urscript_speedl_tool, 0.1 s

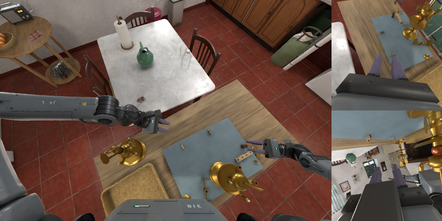R 485 668 42, -93 32 19, -23 -11 -97, 35. L 2 551 124, 70 71 -6, -9 0 -100, 29. Base. Head 0 69. Camera 853, 0 93 36, 100 0 0

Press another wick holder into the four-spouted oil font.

speedl(in_tool([0.216, 0.061, -0.151, 0.44, 0.55, 0.15]), a=5) # right
rq_move(161) # right
speedl(in_tool([0.000, 0.000, 0.000, 0.00, 0.00, 0.00]), a=5) # left
rq_move(177) # left
set_base([0.000, 0.000, 0.00])
set_head([0.00, 0.00])
